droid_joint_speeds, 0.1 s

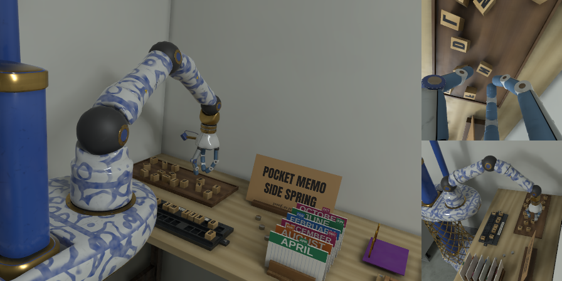R joints -14 59 -16 71 17 52 8, 640 56 70, 1 0 -100, 98 -21 1, 26, tips 0 -43 147, 8 5 146, -9 5 147. Torso joints 589. Base. Camera -536 -602 611, 84 46 -30, 51 -86 10

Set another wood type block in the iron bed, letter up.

[0.01, 0.09, 0.02, -0.03, 0.01, -0.06, 0.00, 0.82, 0.000, 0.000, 0.000, 0.000, 0.000, 0.000, 0.000, 0.000, 0.000, 0.000, 0.000, 0.000, 0.00]
